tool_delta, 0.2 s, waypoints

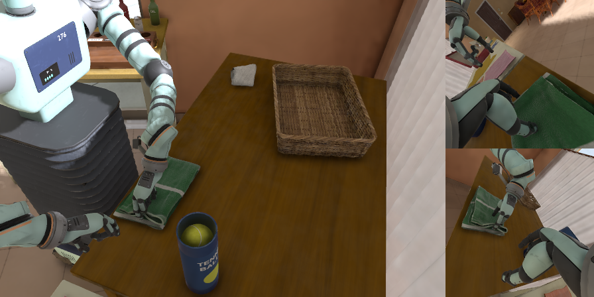R -259 611 340, 8 100 5, 86 -9 50, 36, tips 12 6 105, 13 72 105, 5 36 62. L -200 699 489, 0 100 0, 34 0 94, 36, tips 13 -6 104, 13 -73 105, 5 -36 61. Base. Camera 1514, 0 70 71, 100 0 0

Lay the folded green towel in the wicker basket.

R500500500500500501499t501499500i500500500m500500500 L500498499500500500501t500501500i500499500m500500500 B500500500
